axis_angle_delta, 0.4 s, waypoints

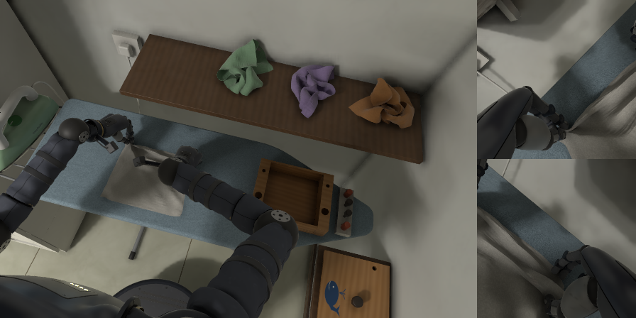R 543 -44 894, 0 0 -100, 100 0 0, 34, tips 16 28 122, 23 78 125, 6 77 124, -10 40 63, -21 39 57. L 592 163 906, 7 -8 -99, -95 30 -9, 0, tips 14 -40 125, 24 -49 125, 5 -49 126, -10 -43 56, -22 -42 51. Base. Camera 120 -253 1833, 47 5 -88, 22 -97 7

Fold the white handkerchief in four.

right position: 0.8 0.0 -0.2; rotation: 0.04 1.00 -0.01 0.5; gripper: 1.9; thumb: 0.0 0.4 0.0; index: 0.0 -1.1 -0.1; middle: 0.1 -0.9 0.0; ring: 0.0 0.0 -0.5; little: 0.0 0.0 -0.4
left position: 0.0 -0.1 0.0; rotation: 0.56 0.83 -0.06 0.7; thumb: 0.5 -3.2 -1.5; index: -0.5 1.5 -0.7; middle: 0.0 1.4 -0.8; ring: -0.1 0.1 0.1; little: 0.1 0.1 0.1
base: 0.0 0.0 0.0
